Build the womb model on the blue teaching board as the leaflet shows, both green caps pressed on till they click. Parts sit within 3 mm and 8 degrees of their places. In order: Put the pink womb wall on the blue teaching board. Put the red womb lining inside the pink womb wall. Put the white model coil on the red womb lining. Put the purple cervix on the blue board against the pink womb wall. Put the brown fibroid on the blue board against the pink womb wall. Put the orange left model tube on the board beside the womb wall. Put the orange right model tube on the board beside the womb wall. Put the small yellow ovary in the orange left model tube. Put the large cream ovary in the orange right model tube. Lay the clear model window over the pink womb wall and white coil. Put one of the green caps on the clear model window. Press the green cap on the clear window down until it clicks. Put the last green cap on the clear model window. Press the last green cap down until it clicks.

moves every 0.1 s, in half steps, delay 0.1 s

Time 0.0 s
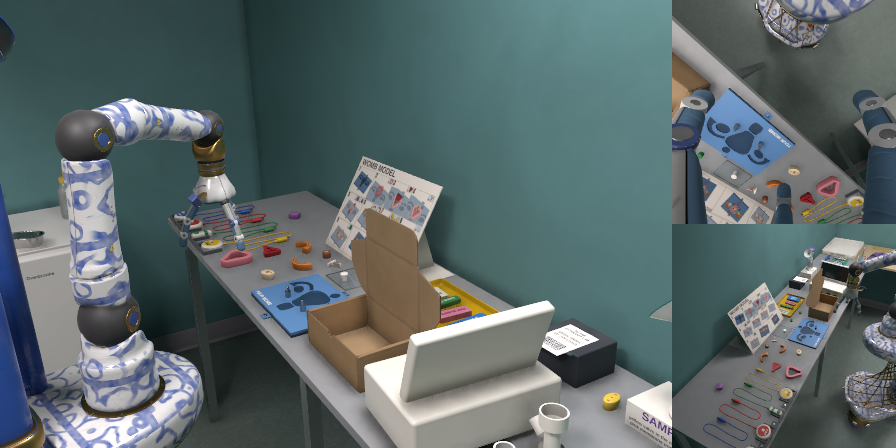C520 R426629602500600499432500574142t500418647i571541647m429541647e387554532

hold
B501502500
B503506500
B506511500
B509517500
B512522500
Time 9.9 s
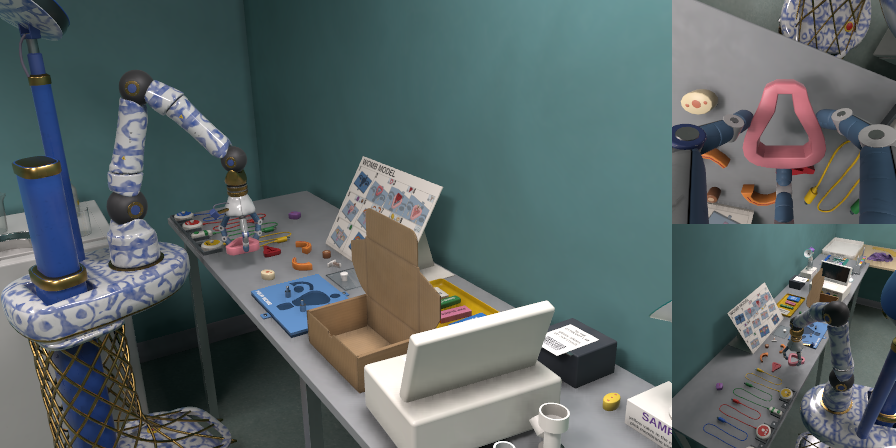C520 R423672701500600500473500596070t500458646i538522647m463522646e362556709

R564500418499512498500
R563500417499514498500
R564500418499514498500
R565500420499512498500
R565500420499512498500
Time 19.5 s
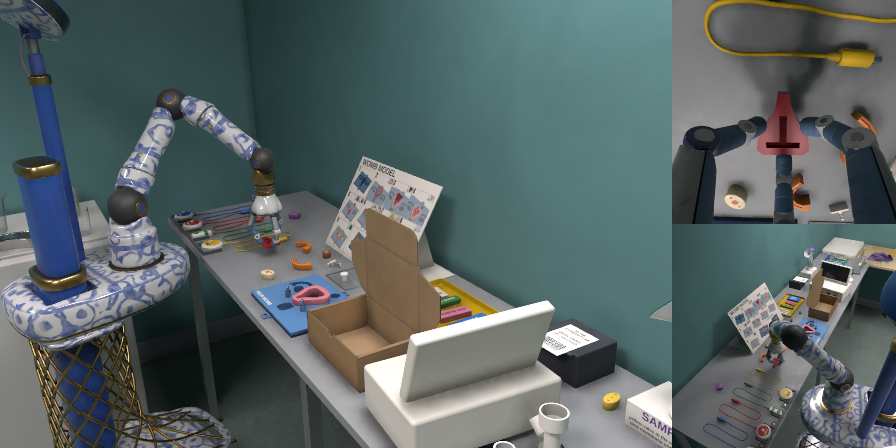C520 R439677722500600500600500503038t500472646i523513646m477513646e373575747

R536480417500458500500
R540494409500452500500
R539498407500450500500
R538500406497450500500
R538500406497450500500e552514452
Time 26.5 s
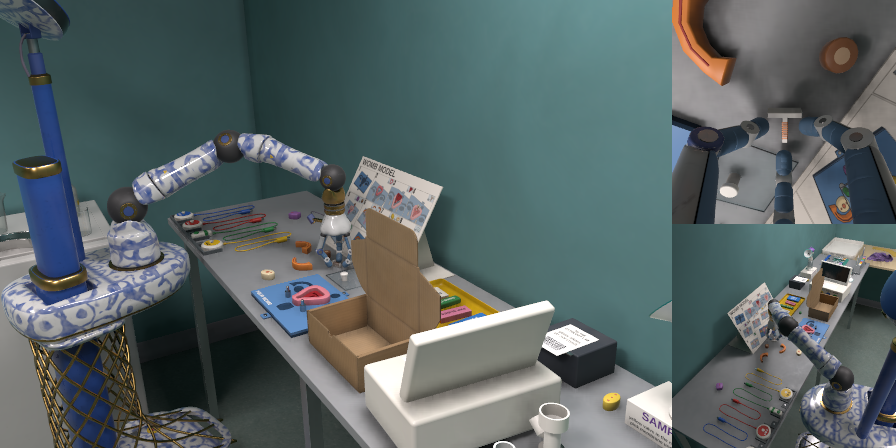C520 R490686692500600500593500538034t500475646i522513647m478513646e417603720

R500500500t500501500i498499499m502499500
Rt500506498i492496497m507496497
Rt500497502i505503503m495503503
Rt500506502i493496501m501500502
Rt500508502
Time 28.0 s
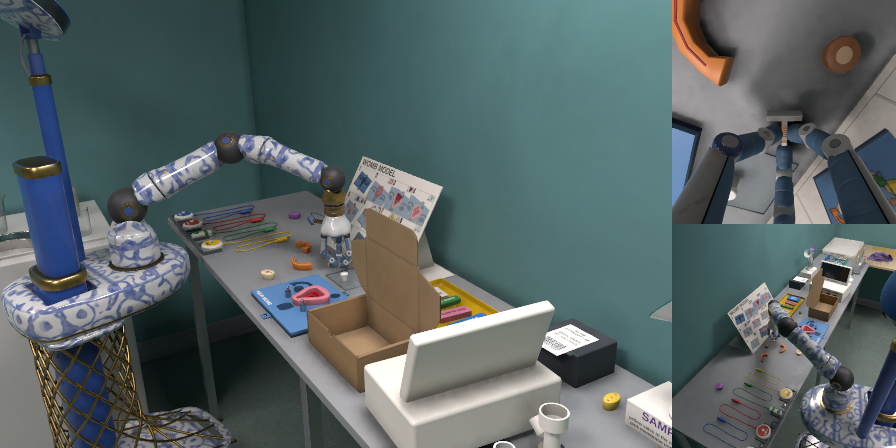C520 R490687692500600500593500538009t500490646i509506647m485509647e417604721

hold
R500478500
R498454497500504500500
R492438479500524500500
R487436458500550500500
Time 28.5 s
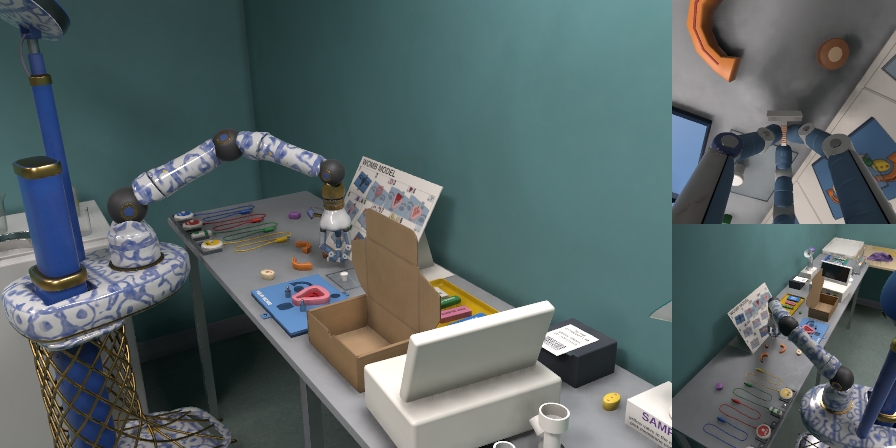C520 R490680691500600500594500534009t500490646i508505647m485508647e416602720

R479458434500574500500
R471482417501588502500
R471494410501594502500e508504477
R470498408500594500500e511510477
R468502409500594500500e510510473
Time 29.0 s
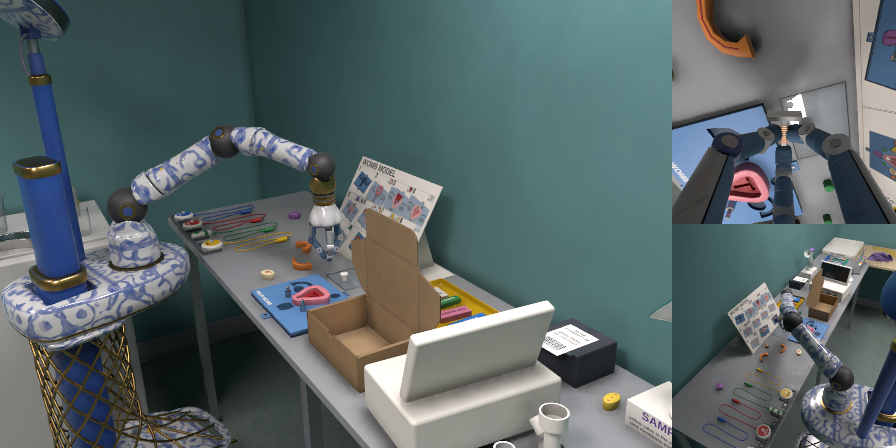C520 R483672670500600500591500459009t500490646i508505647m485508647e415598715

R468500409498596501500e512512469
R468500409498596501500e513512463
R469500411500592500500e512514459
R471502412500586500500e513518456
R474506420500576500500e510518456
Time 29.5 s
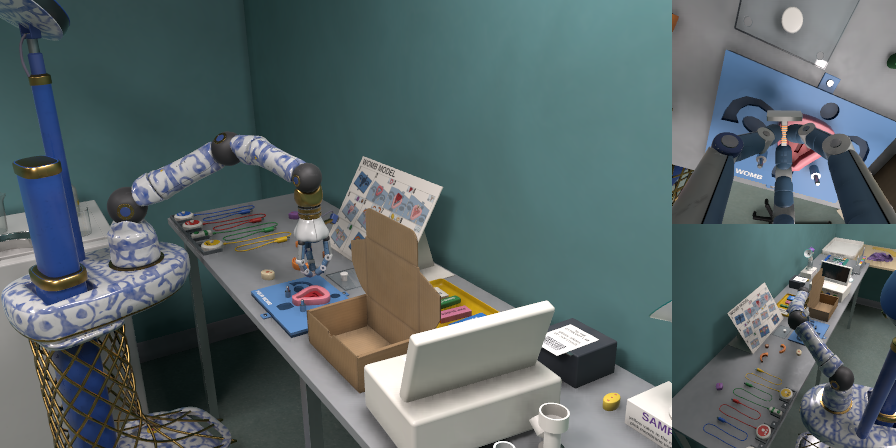C520 R474672646500600500525500403009t500490646i508505647m485508647e418601706

R479514441499548498500e508514467
R487518462499520498500
R495512484498506501500
hold
R498500501500500500500
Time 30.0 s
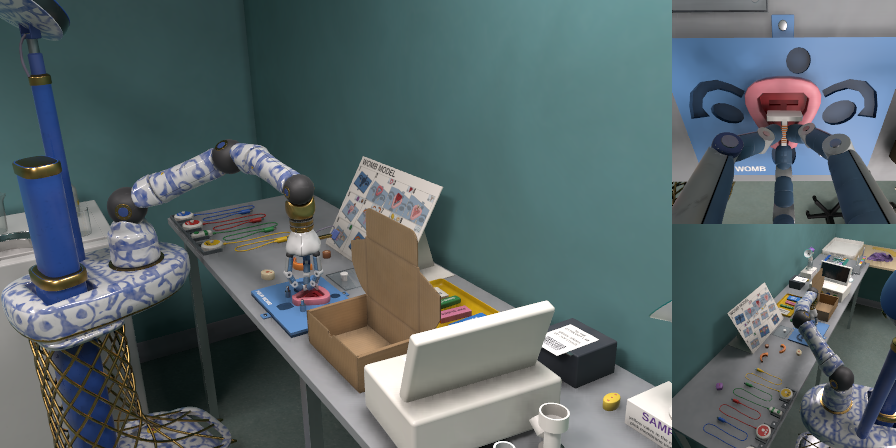C520 R470676634499600500494500400009t500490646i508505647m485508647e420605697

hold
hold
hold
hold
R504508502497498502500
R507516502492496506500
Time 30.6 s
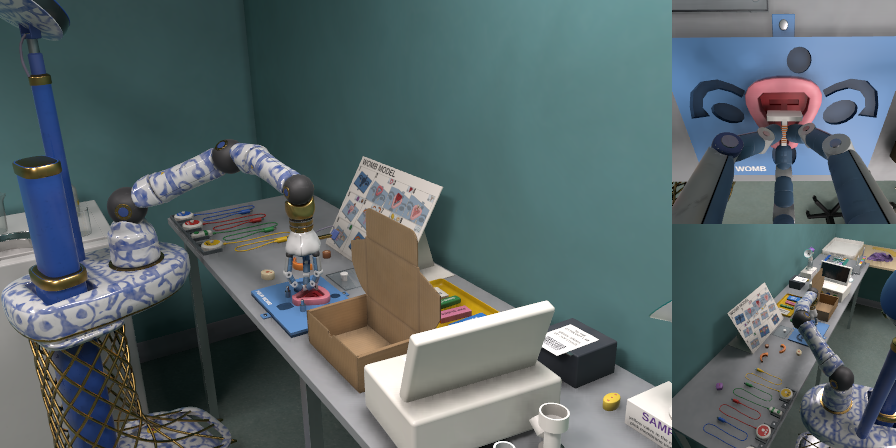C520 R470676634499600500494500400009t500490646i508505647m485508647e420605698

R504520502
R501520502
R500516500
R500510500
R500508500
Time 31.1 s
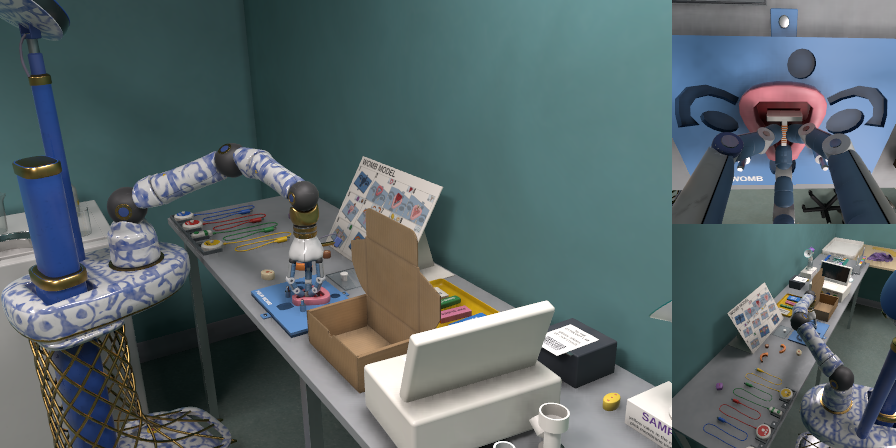C520 R471681634497600496496496400009t500490646i508505647m485508647e421608699

R500506500
hold
hold
hold
Rt500490500i503502500m498501500
Rt500492498i504502500m499501500
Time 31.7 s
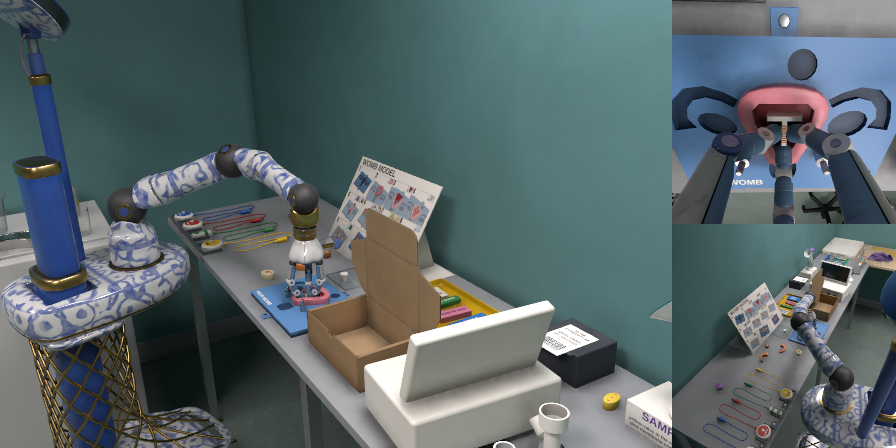C520 R471682634497600497496496400009t500490646i508505647m485508647e421608699

Rt500491498i505503500
Rt500497499i503502500
Rt500501501i500500501
Rt500505503i498499501
Rt500506503i497499501
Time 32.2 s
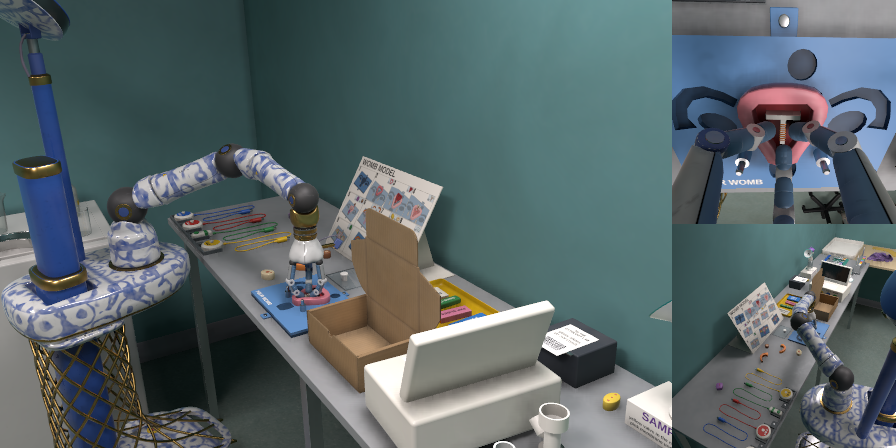C520 R471682634497600497496496400018t500482645i512507647m484509647e421608699

Ri496499500
hold
Ri500500499
hold
Ri502500500
R500498500
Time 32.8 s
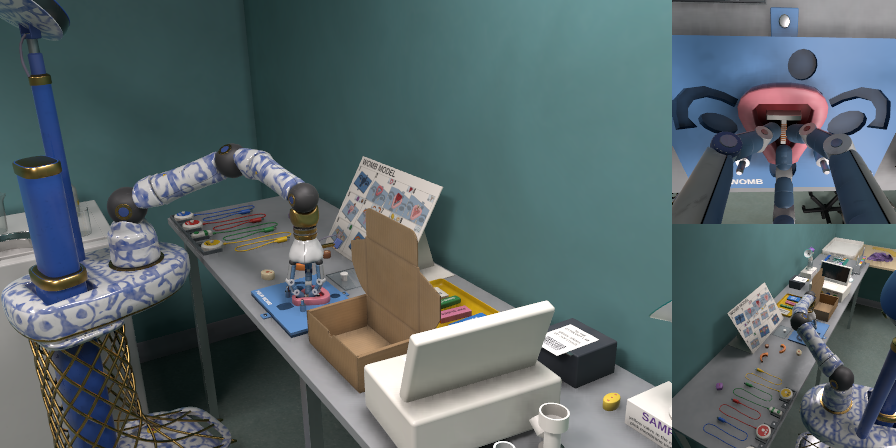C520 R471682634497600497496496400012t500488648i509506647m484509647e421608699

R500482500i501500500
R500462500
R499444498i501501500
R499436498
R500444500e494486495
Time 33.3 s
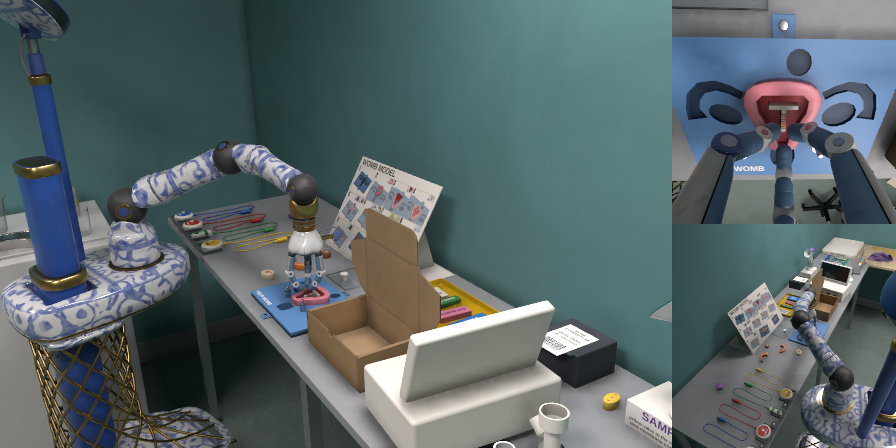C520 R471674634497600496496496400013t500488648i511506647m484509647e420605698

R498458501
R501478502
R500492500
hold
hold
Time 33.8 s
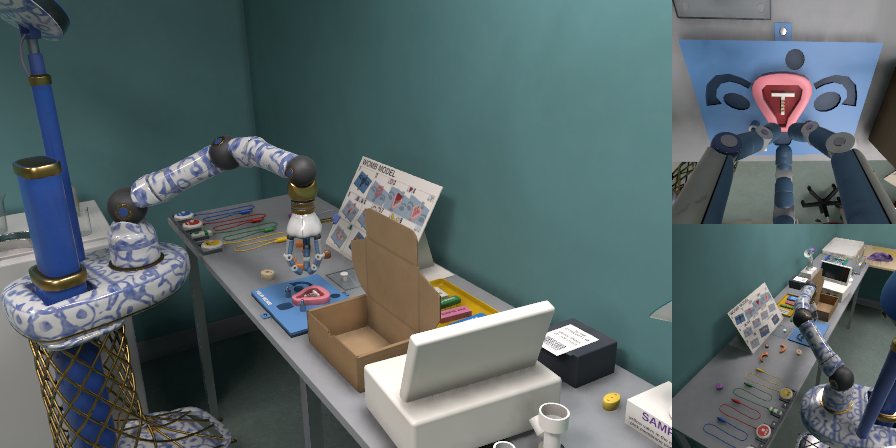C520 R471665634497600497496496400013t500488648i511507647m484509647e419602698

R497500522501498502500t500497499i502501500m503498500
R494500546501494502500t500491499i507504500m498501500
R493500572500484500500t500486499i512506500m493504500
R491500589500472500500t500483500i515508500m487507500
R488498598500458500500t500487500i512507500m489507500e470470584
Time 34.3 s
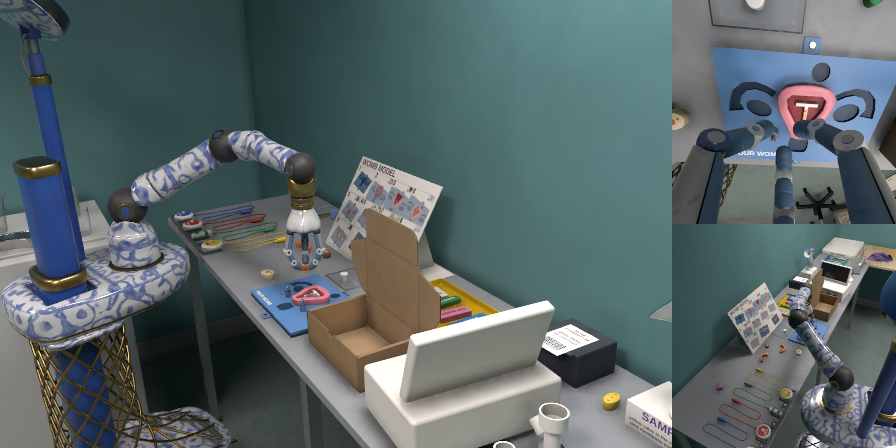C520 R470665646497600497505497400028t500477647i519511647m481511647e417599706

R488498603500446500500
R488500605501440502500
R488500605501438502500
R487498604501438502500
R487498604501438502500e453472551
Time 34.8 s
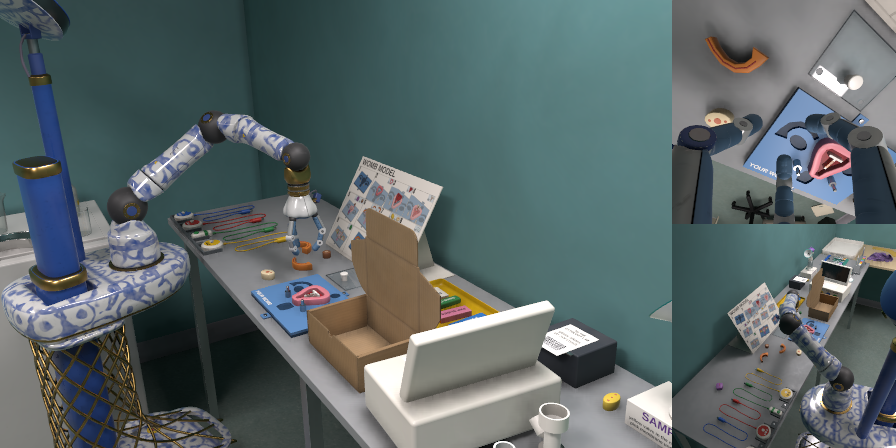C520 R467665675500600496556497417050t500467647i528517647m472517647e406589727

R490500604503436500500e454476546
R490500604503438500500e453476537
R487500604501438502500e454478531
R487500604501438502500e456480527
R488498603501438502500e461484524
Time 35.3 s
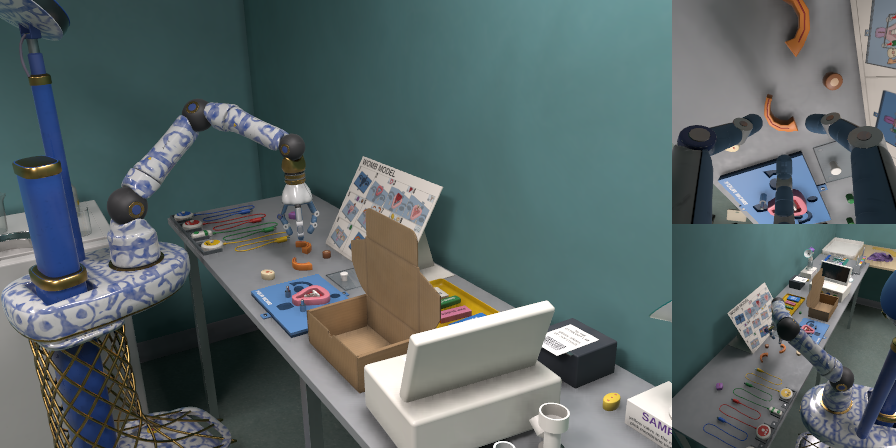C520 R464665704501600497593498464050t500467647i528517647m472517647e393582739

R488498603501438502500
R488500603501438502500
R487500604501438502500
R487500604503438500500
R490498604503438500500
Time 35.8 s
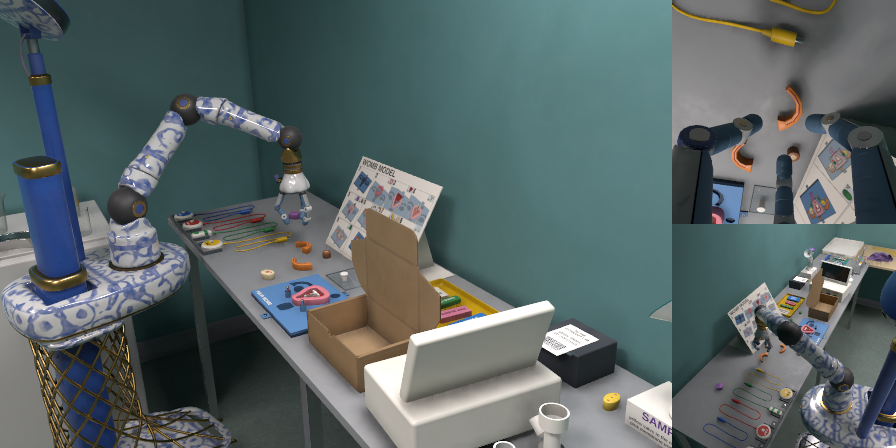C520 R461665733501600498597499523050t500467647i528517647m472517647e383578745

R488498603500438500500e485506521
R487500604500438500500e488510524
R488500605501438502500e493512520
R488500603501438502500
R488500603501438502500
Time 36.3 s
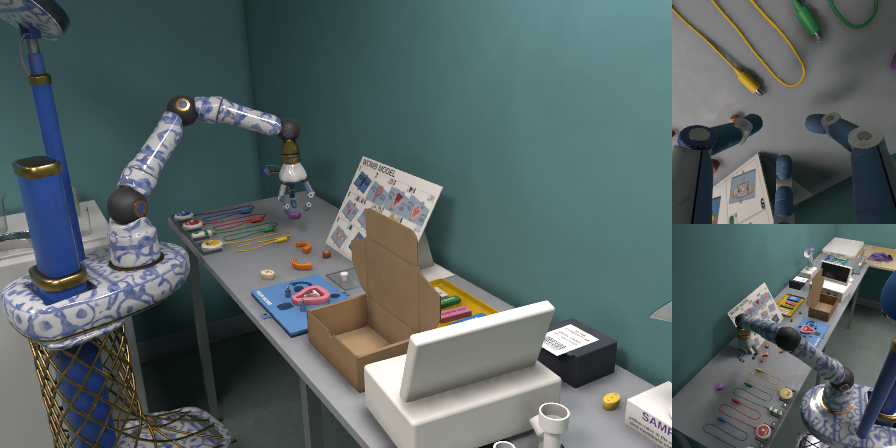C520 R458665762501600499567500574050t500467647i528517647m472517647e379580750

R488498603500438500500
R488500603500438500500
R488500605503438500500
R488502603501442502500
R488510598500448500500
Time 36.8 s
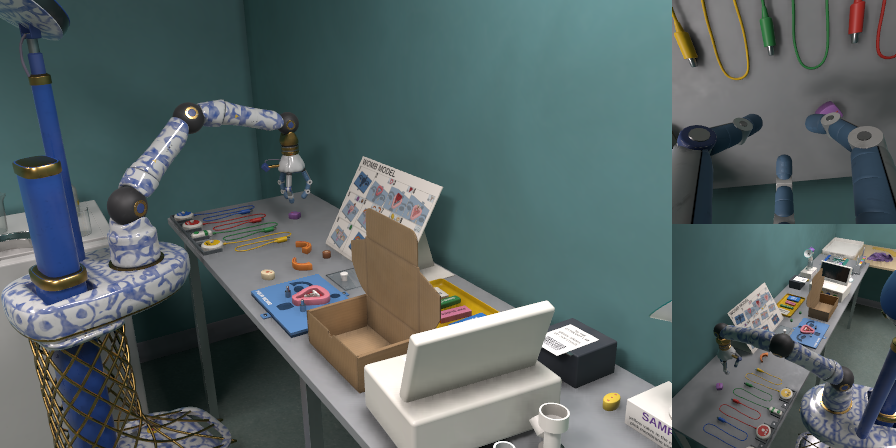C520 R455665791500600500513500599050t500467647i528517647m472517647e382587756

R490534581502460499500
R494554559503474500500e513552528
R498554531503486500500
R499544513
R498524501
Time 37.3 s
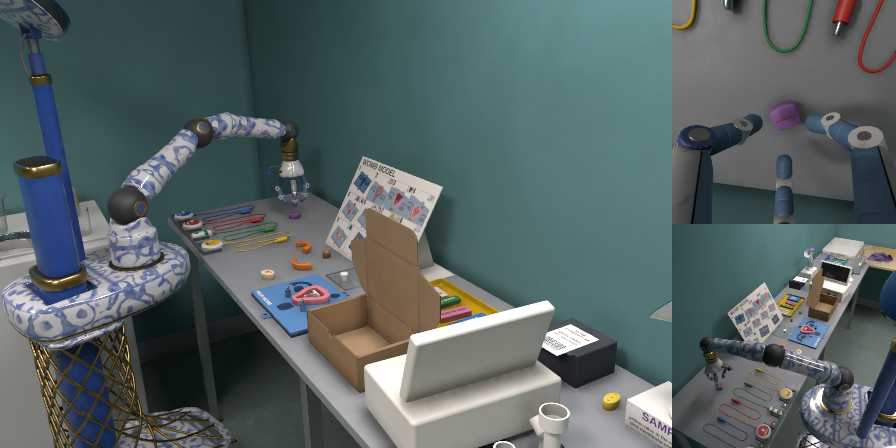C520 R453676807500600500485500599050t500467647i528517647m472517647e386600763

R500508500500500500500
R500500500
hold
R502500499
R500512497
R499524496500498500500
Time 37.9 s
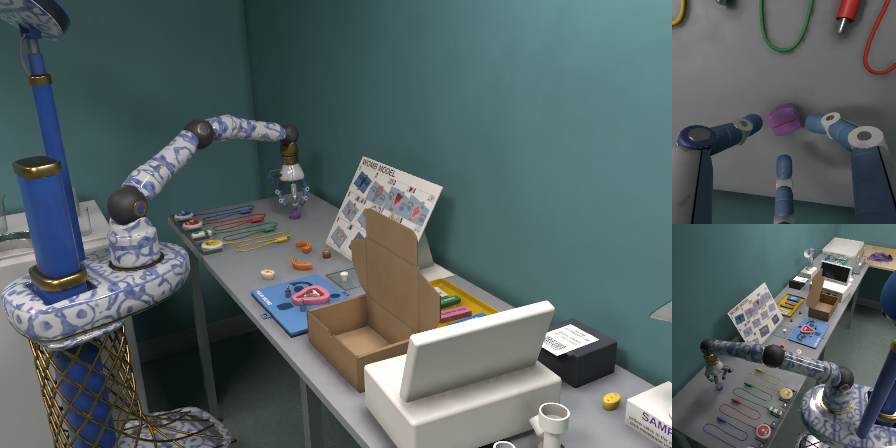C520 R453678807500600500485500599050t500467647i528517647m472517647e386601763

R499530498
R499528498
R500520500
R500512500
hold
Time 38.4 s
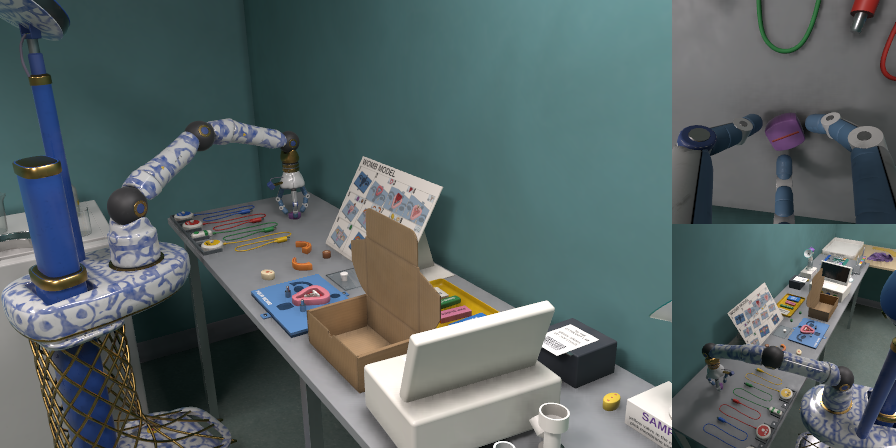C520 R453685807500600500484500599050t500467647i528517647m472517647e386603764

hold
hold
Rt500505500i495497500m504497500
hold
Rt500505500i495497500m504497500
Rt500505500i495497500m505497500
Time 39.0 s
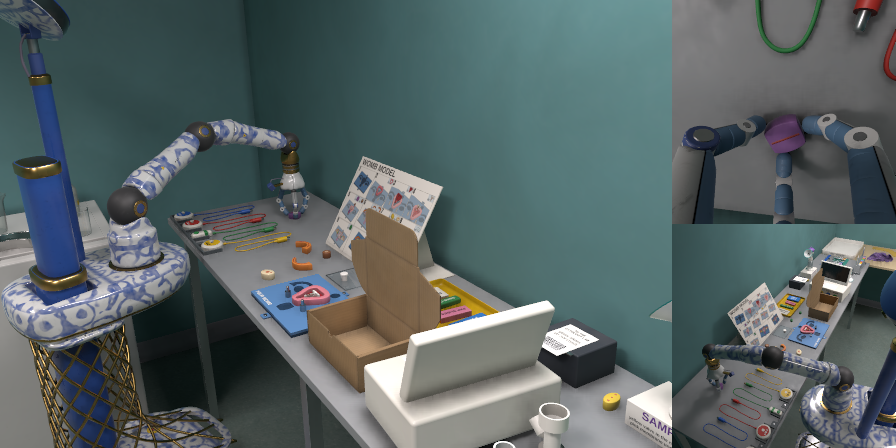C520 R453685807500600500484500599042t500471647i525515647m475515647e386603764

Rt500505500i495497500m505497500
Rt500505500i495497500m505497500
Rt500503499i496497498m504498498
Rt500506497i491495496m509495496
Rt500510495i487492493m513492493
hold
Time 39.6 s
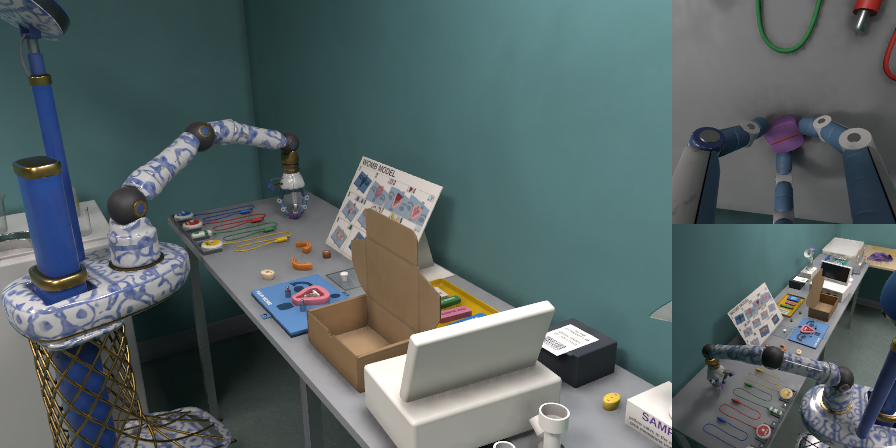C520 R453685807500600500484500599035t500474647i522513647m478513647e386603764

R500488500
R500468500i488494495m512493495
R496448488
R489434471
R479442451
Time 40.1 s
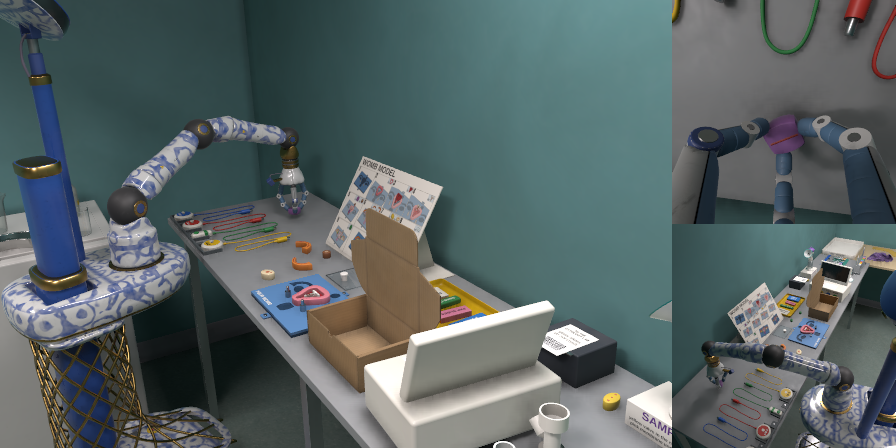C520 R453679806500600500484500599034t500475646i521512646m478513646e385600763

R470468432e458432476
R470490432
R477498445
R485500466
R493500488
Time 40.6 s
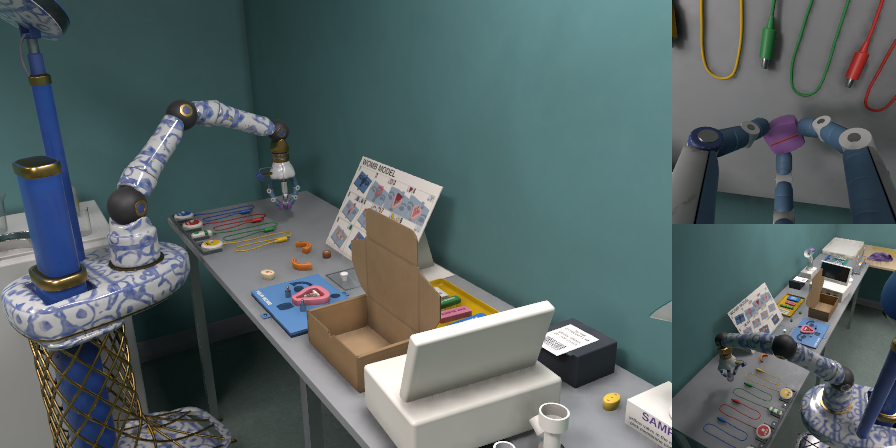C520 R446671791500600500484500599034t500475646i521512646m478513646e376584756

hold
hold
hold
B500499500
B498495500
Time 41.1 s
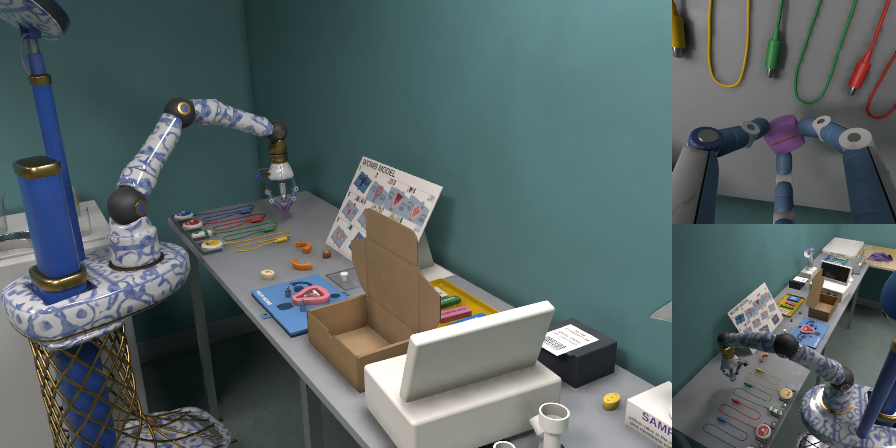C520 R445671789500600500484500599034t500475646i521512646m478513646e375583756

B496490500
Rm511492495 B493484500
B491479500
B489474500
B488470500
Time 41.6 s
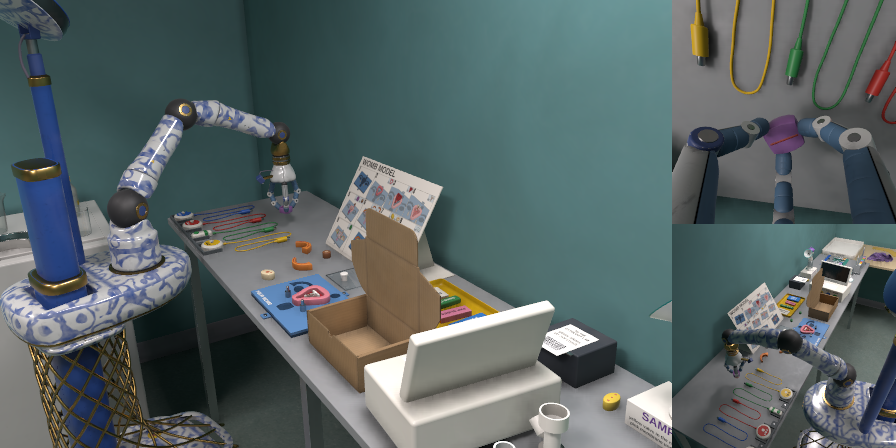C520 R448671781500600500484500599034t500475646i521512646m478512646e378583749

B486465500
B485461500
B483458500
B482456500
B481454499
